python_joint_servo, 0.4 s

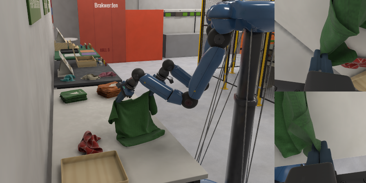R joints -39 6 120 -20 -103 -13, 464 0 260, 49 -3 -87, 59 -72 36, 6. L joints -2 15 105 8 -83 -133, 633 164 259, 59 -15 -79, -52 68 -52, 3. Torso joints 789. Base. Camera 172 1580 800, 22 -92 -31, -97 -23 0
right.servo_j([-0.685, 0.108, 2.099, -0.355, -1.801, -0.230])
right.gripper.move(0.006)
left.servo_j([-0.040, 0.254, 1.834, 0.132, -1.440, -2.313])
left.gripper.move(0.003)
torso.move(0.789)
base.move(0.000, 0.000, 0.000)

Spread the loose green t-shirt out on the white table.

right.servo_j([-0.771, 0.099, 2.110, -0.378, -1.818, -0.187])
right.gripper.move(0.000)
left.servo_j([0.016, 0.178, 1.939, 0.140, -1.471, -2.336])
left.gripper.move(0.005)
base.move(0.022, -0.009, -0.030)
